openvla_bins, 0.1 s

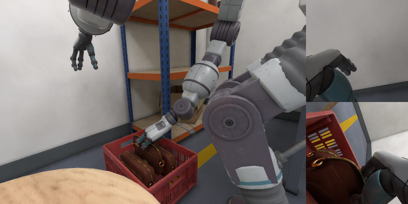R -32 212 708, -43 69 58, -77 7 -64, 8, tips 22 43 151, 29 71 154, 5 72 152. L -356 -188 775, 5 97 25, 87 8 -49, 119, tips 21 14 152, 30 -130 154, 6 -130 154. Camera 578, -5 -97 -25

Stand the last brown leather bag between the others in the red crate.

129 140 131 128 128 128 0 128 128 128 128 128 128 128 128 128 128 128 128 128 128 128 255 128 128 128 128 128 128 128 128 128
